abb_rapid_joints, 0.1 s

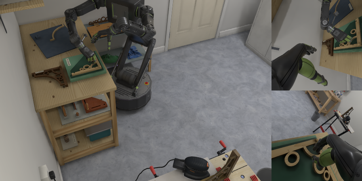R joints 83 23 -91 72 116 -57 -55, 524 1 80, 0 5 -100, -5 100 5, 14, tips 15 32 123, 23 62 125, 7 62 125, -9 40 61, -21 38 56. L joints 92 34 -49 60 101 -87 -66, 612 196 361, 40 -13 -91, -1 99 -14, 96, tips 15 12 123, 21 -106 124, 4 -106 125, -13 -107 122, -28 -104 102. Torso joints 383. Base. Camera 1728 1132 1370, -61 -36 -71, -52 86 0
T_ROB_R: MoveAbsJ [82.8,22.6,-91.2,72.1,116.4,-56.8,-54.5], vmax, fine, tool0;
T_ROB_R: g_MoveTo 14.4;
T_ROB_R: Set_thumb [15.0,32.3,123.4];
T_ROB_R: Set_index [23.4,61.6,125.1];
T_ROB_R: Set_middle [7.0,61.8,124.8];
T_ROB_R: Set_ring [-9.4,39.8,60.9];
T_ROB_R: Set_little [-21.2,38.0,55.6];
T_ROB_L: MoveAbsJ [91.8,34.2,-48.6,60.4,100.7,-87.2,-66.3], vmax, fine, tool0;
T_ROB_L: g_MoveTo 96.0;
T_ROB_L: Set_thumb [15.0,12.0,123.1];
T_ROB_L: Set_index [21.1,-105.7,124.2];
T_ROB_L: Set_middle [4.0,-106.2,125.3];
T_ROB_L: Set_ring [-12.6,-106.9,121.5];
T_ROB_L: Set_little [-28.2,-104.4,102.2];
Set_torso [382.6];
Set_base [0.0,0.0,0.0];

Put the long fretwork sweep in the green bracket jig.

T_ROB_R: MoveAbsJ [83.9,22.6,-92.0,72.0,117.5,-56.9,-54.6], vmax, fine, tool0;
T_ROB_R: g_MoveTo 16.2;
T_ROB_R: Set_thumb [15.0,31.2,124.4];
T_ROB_R: Set_index [23.4,61.8,125.1];
T_ROB_R: Set_middle [7.3,62.1,124.6];
T_ROB_R: Set_ring [-9.4,39.4,62.4];
T_ROB_R: Set_little [-21.0,39.0,58.3];
T_ROB_L: MoveAbsJ [91.6,34.2,-48.6,60.5,100.7,-87.1,-66.3], vmax, fine, tool0;
Set_torso [383.7];
